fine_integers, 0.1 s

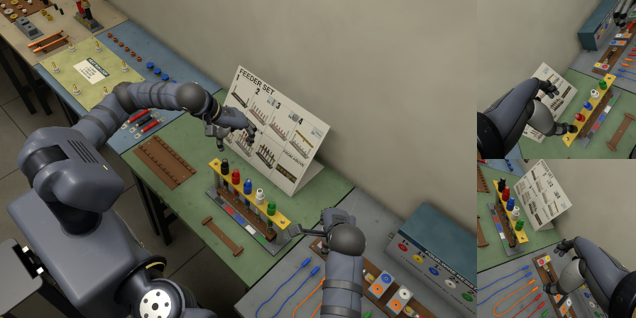R 481 -321 1102, 0 0 -100, 82 57 0, 70, tips 15 4 124, 24 89 125, 7 89 125, -10 40 66, -21 39 59. L 500 28 1148, -2 -4 -100, -91 42 0, 65, tips 15 -6 124, 23 -86 125, 6 -87 125, -10 -40 66, -21 -39 59. Base. Camera 11 -491 2027, 42 43 -80, 72 -69 0
48075,-32066,110154,14501,27866,-3,6974,1485,426,12446,2384,8916,12531,675,8884,12509,-964,4008,6569,-2094,3926,5920,50014,2760,114833,16672,-26199,405,6509,1501,-645,12428,2342,-8628,12531,585,-8680,12495,-1014,-4040,6613,-2124,-3925,5948,0,0,0

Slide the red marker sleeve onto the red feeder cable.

done
